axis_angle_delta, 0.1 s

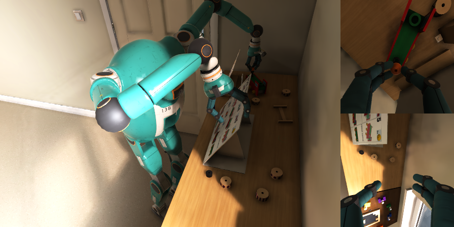R 498 -79 400, 41 13 -90, 79 45 43, 68, tips 0 -43 145, 12 42 146, -12 41 147. L 199 687 127, -1 2 -100, -30 -95 -1, 14, tips 0 15 145, 12 -16 146, -12 -16 146. Base. Camera 790 -620 907, -57 53 -62, 74 66 -11

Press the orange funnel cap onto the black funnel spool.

right position: 0.0 0.0 0.0; gripper: 6.8; thumb: 0.0 0.0 0.0; index: 0.0 0.0 0.0; middle: 0.0 0.0 0.0
left position: 0.0 0.0 -0.5; gripper: 0.0; thumb: 0.0 -1.4 -0.6; index: 0.0 1.3 -0.5; middle: 0.0 0.9 -0.3
base: 0.0 0.0 0.0
